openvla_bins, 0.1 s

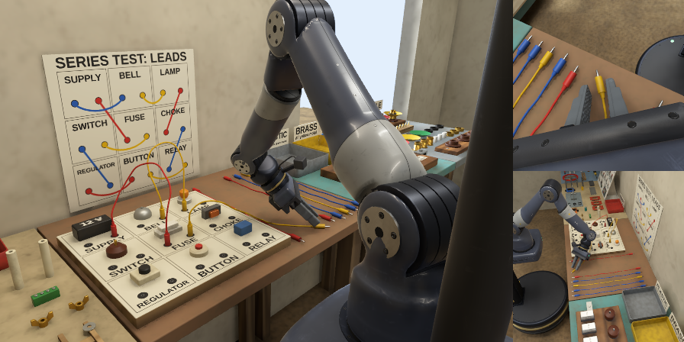R 140 116 960, 70 67 23, -3 35 -94, 24. Base. Camera 467, 0 -94 -34

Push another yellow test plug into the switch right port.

130 130 128 128 128 128 55 128 128 128
